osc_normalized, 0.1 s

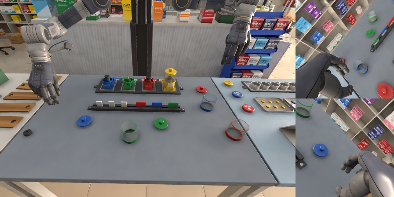R 549 -327 85, 0 1 -100, 97 24 0, 40, tips 15 19 124, 24 74 126, 6 74 125, -10 40 65, -21 39 59. L 425 373 203, 0 0 -100, -93 36 0, 29, tips 15 -25 125, 23 -69 126, 6 -69 125, -10 -40 66, -21 -39 60. Base. Camera 982 36 445, -77 1 -64, 0 100 2

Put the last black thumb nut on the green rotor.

[0.116, -0.089, -0.020, 0.000, 0.000, 0.000, 0.16, 0.000, 0.000, 0.000, 0.000, 0.000, 0.000, 0.000, 0.000, 0.000, 0.000, 0.000, 0.000, 0.000, 0.000, 0.000, 0.000, 0.000, 0.000, 0.000, 0.000, 0.000, 0.39, 0.000, 0.000, 0.000, 0.000, 0.000, 0.000, 0.000, 0.000, 0.000, 0.000, 0.000, 0.000, 0.000, 0.000, 0.000, 0.000, 0.000, 0.000]
